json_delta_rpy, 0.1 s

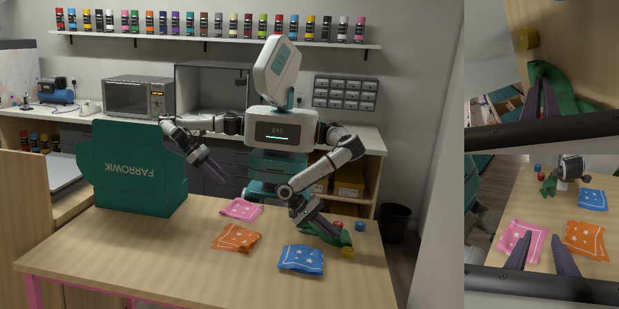R 398 -171 164, -1 76 -65, 100 1 -1, 41. L 457 293 28, -4 81 -59, 2 -59 -81, 6. Base. Camera 1767 224 747, -92 -24 -32, -27 96 4

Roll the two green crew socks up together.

{"left": {"position": {"x": -0.1, "y": 0.0, "z": 0.0}, "rotation": {"roll": -0.1, "pitch": -0.2, "yaw": -0.2}}}
